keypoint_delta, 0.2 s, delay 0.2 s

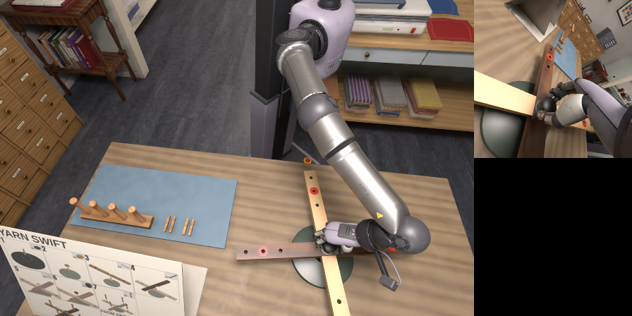R 202 661 174, 0 100 0, -92 0 39, 26, tips 16 20 104, 21 58 105, 5 59 105, -9 36 47. Base. Camera 756, -4 83 56, 100 5 0

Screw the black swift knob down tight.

R501498501516501515485501486t499493500i499508500m500507500r500499502 B500500500
